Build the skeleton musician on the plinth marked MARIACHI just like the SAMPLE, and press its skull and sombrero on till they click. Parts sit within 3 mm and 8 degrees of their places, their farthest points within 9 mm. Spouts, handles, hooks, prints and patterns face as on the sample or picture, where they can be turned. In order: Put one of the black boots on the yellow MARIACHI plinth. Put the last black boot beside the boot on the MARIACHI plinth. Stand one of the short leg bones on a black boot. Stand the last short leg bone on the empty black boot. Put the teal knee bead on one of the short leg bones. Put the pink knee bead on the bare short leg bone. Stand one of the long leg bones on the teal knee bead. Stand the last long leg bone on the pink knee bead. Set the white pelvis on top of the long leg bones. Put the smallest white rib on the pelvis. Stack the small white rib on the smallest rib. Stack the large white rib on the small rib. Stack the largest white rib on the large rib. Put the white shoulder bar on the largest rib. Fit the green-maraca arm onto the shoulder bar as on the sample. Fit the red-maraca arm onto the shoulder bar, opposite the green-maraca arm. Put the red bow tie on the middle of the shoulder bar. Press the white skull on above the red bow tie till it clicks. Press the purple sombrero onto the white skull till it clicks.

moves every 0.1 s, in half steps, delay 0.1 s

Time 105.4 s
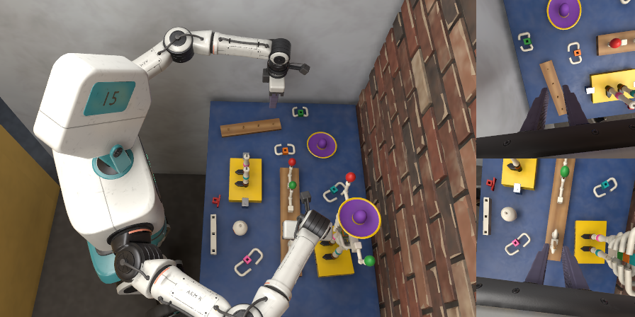C564 R551817341500598517600500496026e508738269 L536818464500600500497500400030e461749467

hold
R500500500
R500502500
R500512502
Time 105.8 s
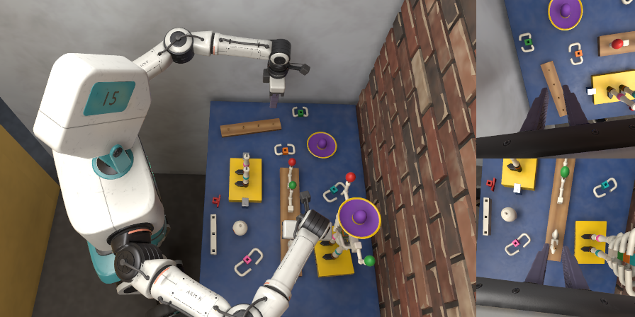C564 R551817341500598517600500496026e508738269 L536818464500600500497500400030e461749467

R500524502
R500538502
R500550500
R500556500e510532501
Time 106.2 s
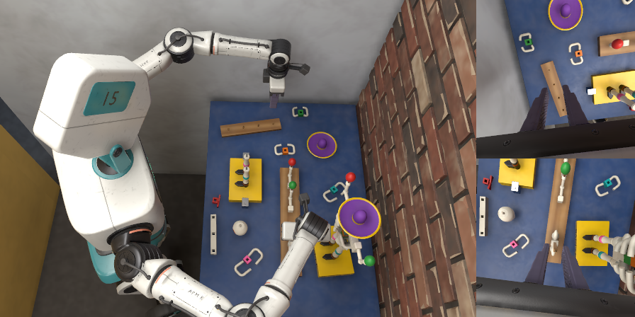C564 R551823342500598517600500496026e509739270 L536818464500600500497500400030e461749467

R500556500
R500556498
R500554500
R502554500
